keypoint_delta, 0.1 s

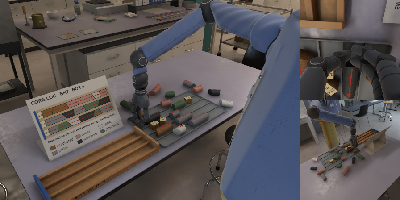R -46 810 1146, 0 100 1, -65 0 76, 0, tips 0 -8 176, 15 12 178, -15 12 178. Base. Camera 857, 0 51 86, 100 0 0

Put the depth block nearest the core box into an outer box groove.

R521501517500499501500499501t500500500i500496500m500495500 B500500500
